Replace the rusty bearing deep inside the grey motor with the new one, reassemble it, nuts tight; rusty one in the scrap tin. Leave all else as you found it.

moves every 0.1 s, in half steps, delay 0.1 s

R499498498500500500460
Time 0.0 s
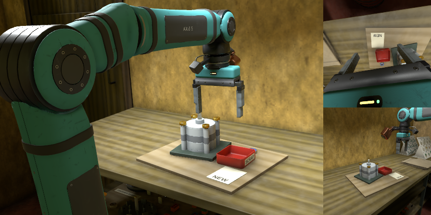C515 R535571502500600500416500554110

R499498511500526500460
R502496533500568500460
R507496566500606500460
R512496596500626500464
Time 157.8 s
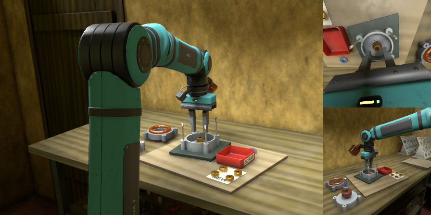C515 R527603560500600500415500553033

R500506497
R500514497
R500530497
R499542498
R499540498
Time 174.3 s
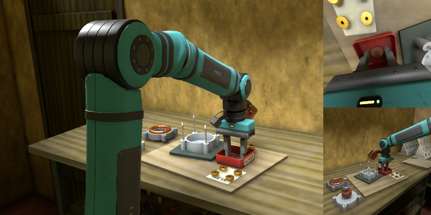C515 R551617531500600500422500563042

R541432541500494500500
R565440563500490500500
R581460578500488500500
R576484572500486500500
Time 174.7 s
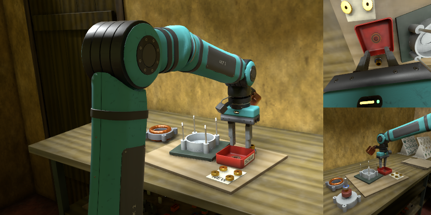C515 R560607539500600500420500560042

R556508555500486500500
R535518534502488499500
R516516515
R505510506
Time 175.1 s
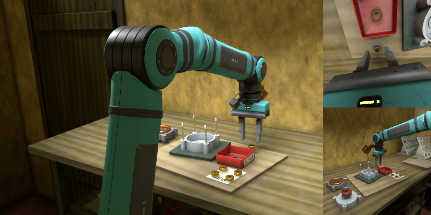C515 R567609547500600500416500554042

hold
hold
hold
hold
R499506498
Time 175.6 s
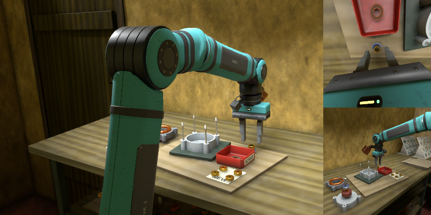C515 R567610547500600500416500554042

R500516497
R500532497
R500544497
R499542498
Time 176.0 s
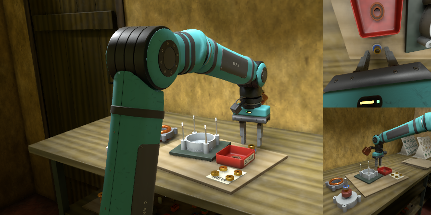C515 R568615547500600500416500554042

R499532498
R499518498
R499506498
hold
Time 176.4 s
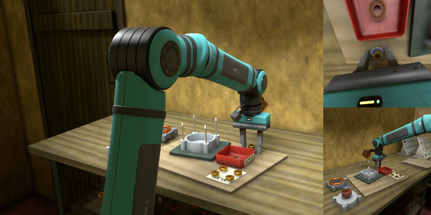C515 R568619547500600500416500554042

hold
R499498498500500500460
R499498498500500500460
R499498498500500500464
hold
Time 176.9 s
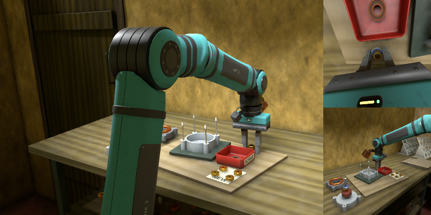C515 R567619547500600500416500554031

R499494498
R499476498500502500500
R497454500500506500500
R493420501500508500500
R484394503500508500500
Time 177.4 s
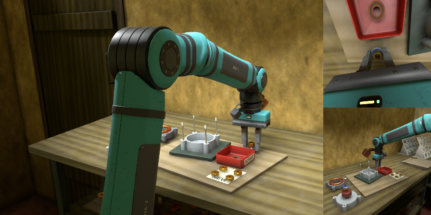C515 R567614547500600500417500556030

R465380509500508500500
R447378515500508500500
R419396523500508500500
R396418530500508500500
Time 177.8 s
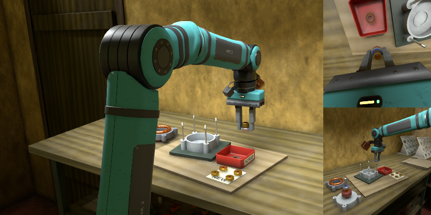C515 R562597549500600500419500559030

R377452535500508500500
R370482539
R371516538501508502500
R380544536501508502500
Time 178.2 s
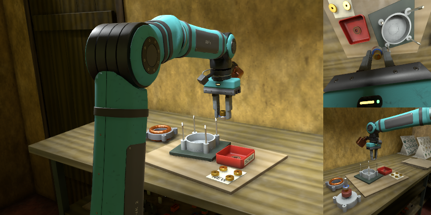C515 R543590555501600500422501562030

R403570526501508502500
R431582518501508502500
R460578509500508500500
R480562504500508500500
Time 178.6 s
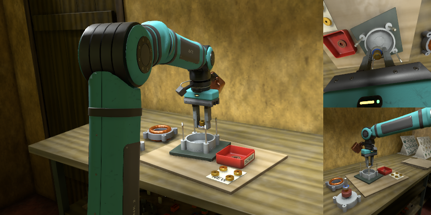C515 R528603559500600500425500566030

R493540501
R497522500
hold
R499502498
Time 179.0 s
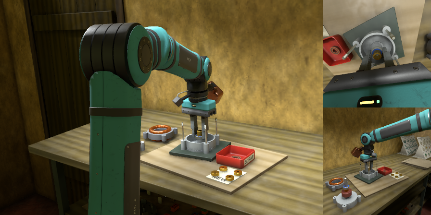C515 R527608560500600500426500568030

R500500497
hold
R500498497
hold
hold
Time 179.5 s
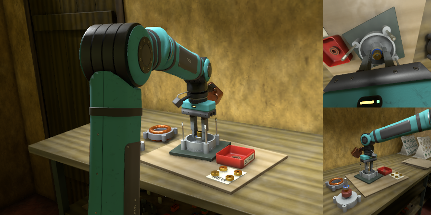C515 R527608560500600500426500568030

hold
hold
R500496497
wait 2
R500506497
R499514498
R499522498
R499522498
R500518497
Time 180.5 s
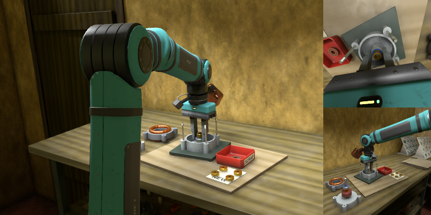C515 R527611560500600500426500568030

R500512497501498502500
R500506500500494500500
R498500501500490500500
R497498500500486500500
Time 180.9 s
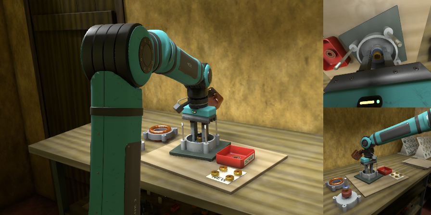C515 R527613560500600500425500566030

R497498497500486500500
R498498494501484502500
R499498493501484502500
R500498494500484500500
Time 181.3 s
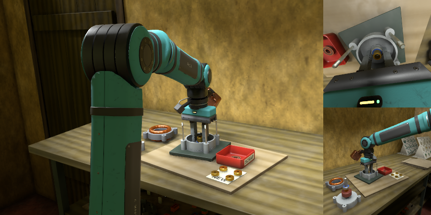C515 R527613560500600500420500560030

R502498496498484501500
R502498499498484501500
R500498500498484501500
R500498500500484500500
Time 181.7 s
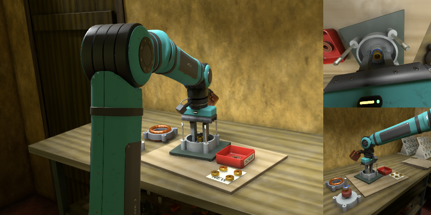C515 R527613560500600500415500553030

R497498500500484500500
R497498497500484500500
R497498497500486500500
R499498496500486500500
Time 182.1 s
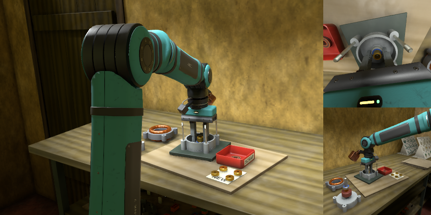C515 R527613560500600500411500546030

R499498496500486500500
R500500497500496500500
R500502497500510500500
R500504497500526500500
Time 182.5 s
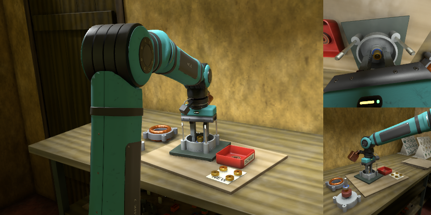C515 R527613560500600500409500540030

R499506498500538500500
R499508498500542500500
R499510498500540500500
R500510497500530500500
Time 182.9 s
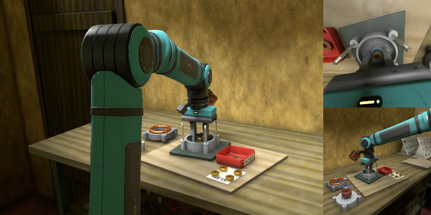C515 R527614560500600500418500557030

hold
hold
hold
hold
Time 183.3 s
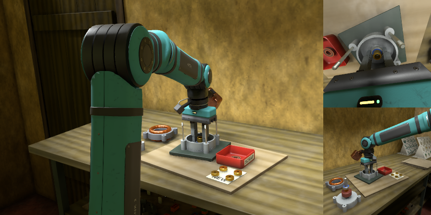C515 R527614560500600501424500565030

R499512498498484501500
R499516498498470501500
R499520498500460500500
R500522497500464500500
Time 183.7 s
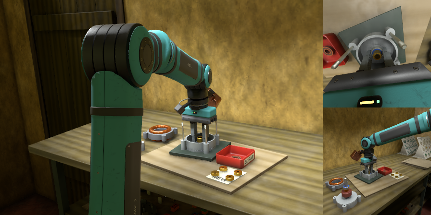C515 R527614560500600500418500558030

R500526497500484500500
R500528497500504500500
R500530497500512500500
hold
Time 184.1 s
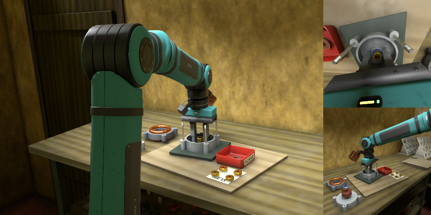C515 R527614560500600500414500551030

R499530498500506500500
hold
hold
hold
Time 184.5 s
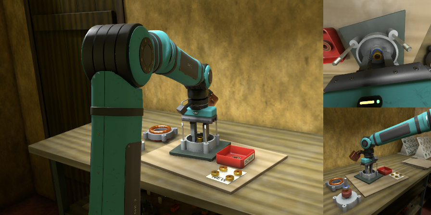C515 R527614560500600500415500553030

R500518497
R500508497
R500502497
R500496497
hold
R500494497
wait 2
R500496497500500500512
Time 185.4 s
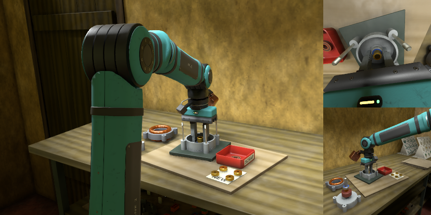C515 R527614560500600500416500554030

hold
hold
hold
R499494498
R499478498
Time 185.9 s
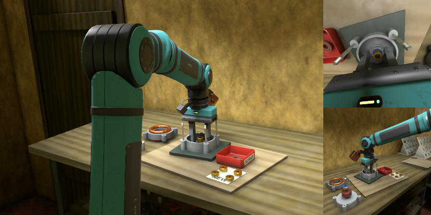C515 R527614560500600500416500554042

R497456500
R495424504
R489400512
R477390528
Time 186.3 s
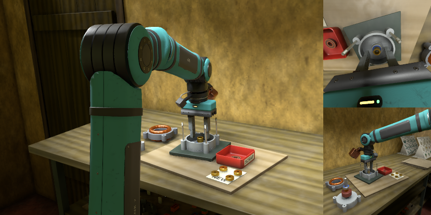C515 R526606560500600500416500554042

R461394550
R442422574
R428452591
R419480602500498500500
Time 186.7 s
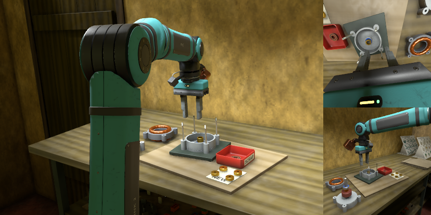C515 R519591570500600500416500554042

R416498608
R416510608
R415520606
R418534603
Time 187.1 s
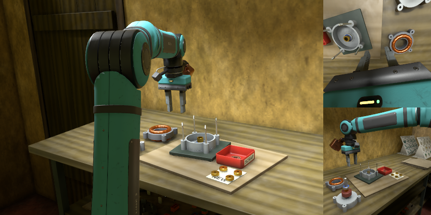C515 R505591588500600500415501553042

R422548597
R436562582
R450570562501500502540
R469566538501500502540
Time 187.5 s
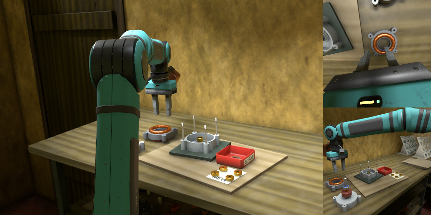C515 R494601602500600499415501553042

R483554520501500502540
R492534507501500502540
R498520501501500502540
R500508497500500500540
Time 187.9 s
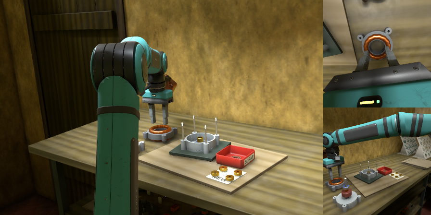C515 R492608605500600500415500553055

R500502497500500500536
hold
hold
hold
hold
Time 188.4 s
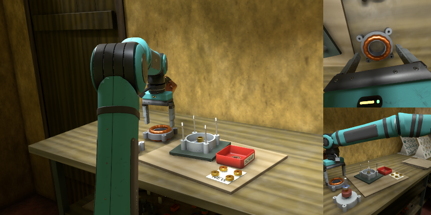C515 R492609605500600500415500553102

hold
R503504497
R503512497
R503518497
R500520497
R500518497
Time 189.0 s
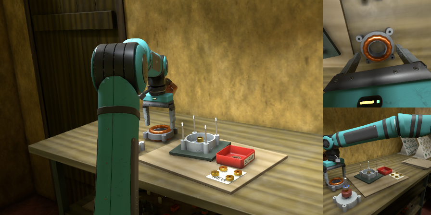C515 R492611605500600500415500553102

R500516497
R500510497
hold
hold
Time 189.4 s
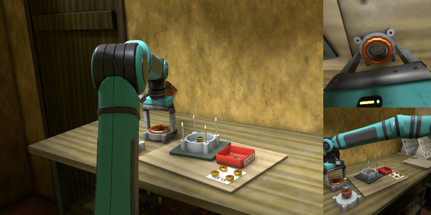C515 R492614605500600500415500553102

hold
R502498499502500499460
R502498499502500499460
R500498497500500500460
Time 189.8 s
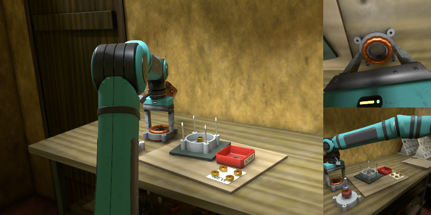C515 R492614605500600500415500553087

R500498497500502500490
R500494497500500500490
R500478497500500500490
R500456497
R505420493
R509388486
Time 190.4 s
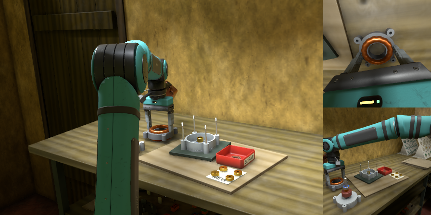C515 R492612605500600499415500553087

R517366474
R528362462
R539370445
R550384430
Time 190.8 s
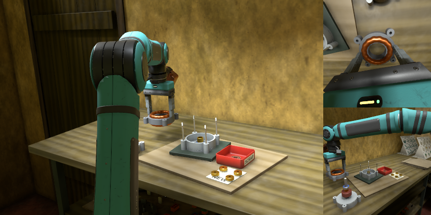C515 R495596602500600499415500553087

R562404416
R572420406
R578440398
R581454392
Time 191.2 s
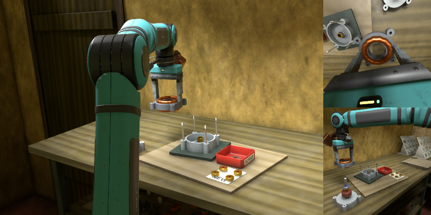C515 R505580588500600500415500553087

R583468388
R581478389
R577490396500502500500
R567498407
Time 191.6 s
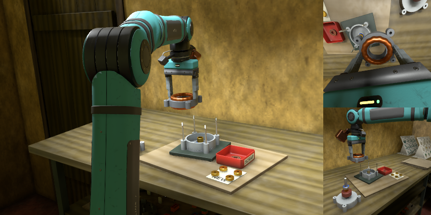C515 R516576573500600500415500553087

R552508428
R536512450
R520510472
R509506486
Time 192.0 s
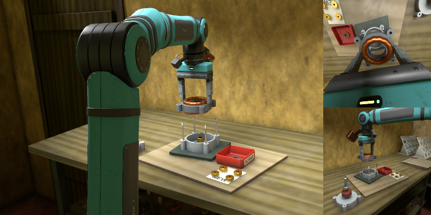C515 R526578561500600500416500554087

R502500493
hold
hold
hold
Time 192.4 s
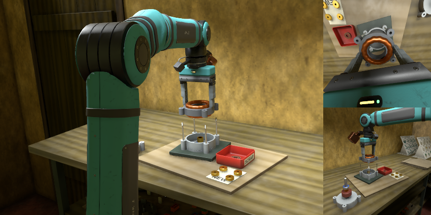C515 R527580560500600500416500554087

hold
R500498497
R500506497500498500500
R500512497
R500514497
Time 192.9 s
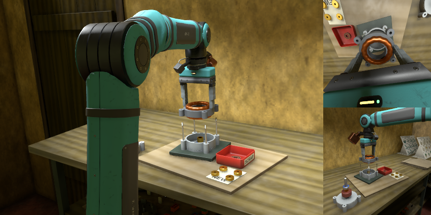C515 R527581560500600500415500553087

R500514497
R499516496
R500516497
R500514497
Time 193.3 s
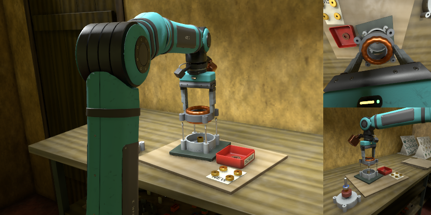C515 R527586559500600500415500553087

R499506498
R500500497
hold
R500492497
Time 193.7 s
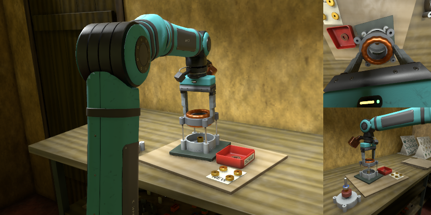C515 R527588560500600500415500553087

hold
hold
R500504497
R500518497
R500534497
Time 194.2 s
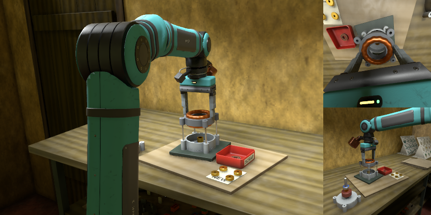C515 R527590559500600500415500553087

R500542497
R500546497
R499548498
R499540498
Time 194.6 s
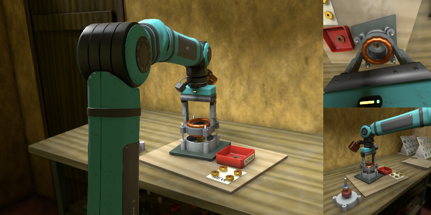C515 R527598560500600500415500553087

R499530498
R500520497
R500516497
R500520497
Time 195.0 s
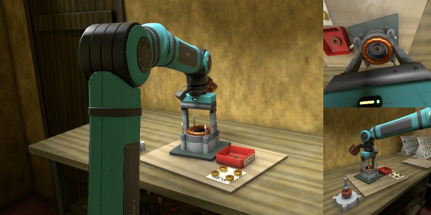C515 R527602560500600500415500553087

R500528497
hold
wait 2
R500510497
R500502497500500500514
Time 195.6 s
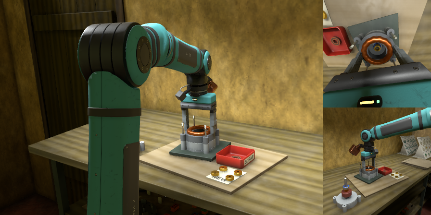C515 R527602560500600500415500553087

R500500497
R500498497
R500498497
R500494497
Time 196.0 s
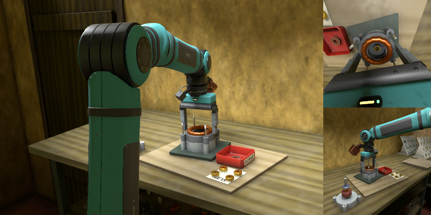C515 R527602560500600500415500553101

R497476497
R492454499
R471426504
R444410509
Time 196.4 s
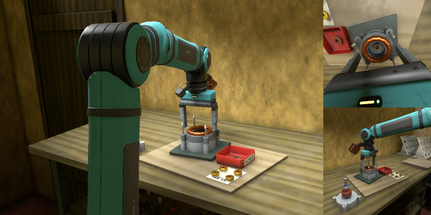C515 R525597560500600500415500553101

R411412517
R386424522500500500460
R368444525500500500460
R359458527500500500460
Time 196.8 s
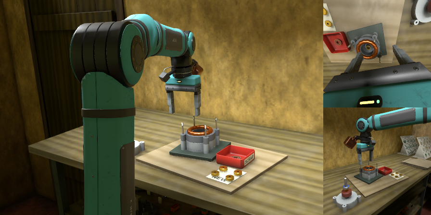C515 R510585563501600500415500553064

R355472528500500500463
R355480528
R352486528500500503500
R354492527
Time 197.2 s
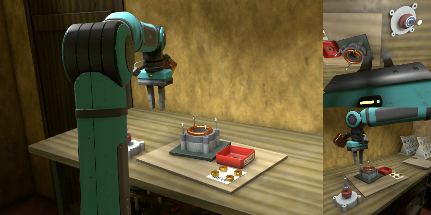C515 R489581568501600500415501553027

R361500526
R375506524
R404512517
R433516511
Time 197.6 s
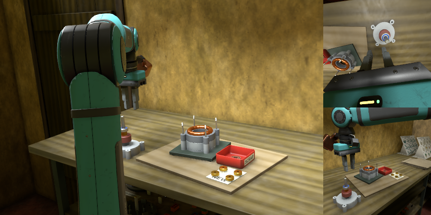C515 R466582572500600500415500553027

R461516504
R482512500
R493506498
R499502498
